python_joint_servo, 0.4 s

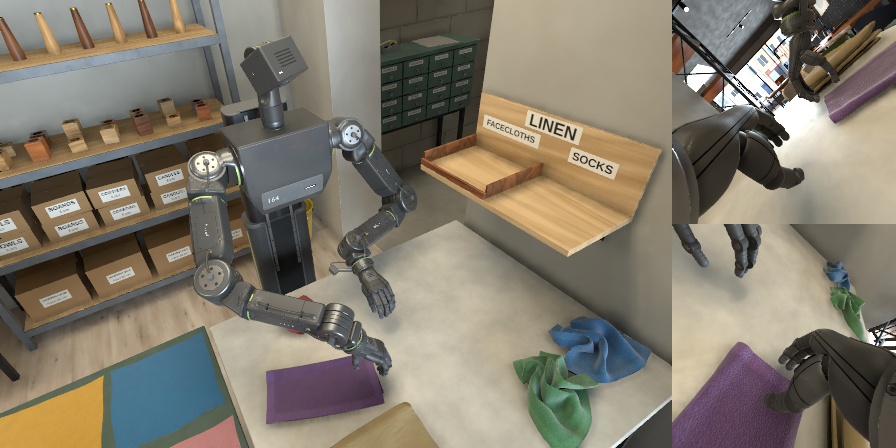R joints 59 20 -71 68 75 -62 -32, 568 -39 47, -6 -15 -99, 31 94 -16, 41, tips 12 13 104, 18 66 105, 3 66 105, -11 67 102, -23 68 92. L joints 15 34 -62 122 -31 -70 72, 445 74 56, 46 -3 -89, -88 5 -46, 40, tips 13 -13 104, 18 -66 105, 4 -65 106, -11 -66 102, -23 -67 92. Torso joints 716. Base. Camera 1081 -341 907, -73 36 -58, 49 87 -8
right.servo_j([1.034, 0.351, -1.231, 1.185, 1.311, -1.078, -0.553])
right.gripper.move(0.041)
right.move_thumb(0.012, 0.013, 0.104)
right.move_index(0.018, 0.066, 0.105)
right.move_middle(0.003, 0.066, 0.105)
right.move_ring(-0.011, 0.067, 0.102)
right.move_little(-0.023, 0.068, 0.092)
left.servo_j([0.255, 0.593, -1.082, 2.124, -0.547, -1.219, 1.253])
left.gripper.move(0.040)
left.move_thumb(0.013, -0.013, 0.104)
left.move_index(0.018, -0.066, 0.105)
left.move_middle(0.004, -0.065, 0.106)
left.move_ring(-0.011, -0.066, 0.102)
left.move_little(-0.023, -0.067, 0.092)
torso.move(0.716)
base.move(0.000, 0.000, 0.000)

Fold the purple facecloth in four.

right.servo_j([1.014, 0.319, -1.255, 1.116, 1.314, -1.027, -0.594])
right.move_thumb(0.013, 0.013, 0.104)
right.move_ring(-0.011, 0.066, 0.102)
left.servo_j([0.255, 0.594, -1.082, 2.126, -0.545, -1.219, 1.252])
left.move_middle(0.004, -0.065, 0.105)
left.move_ring(-0.011, -0.065, 0.102)
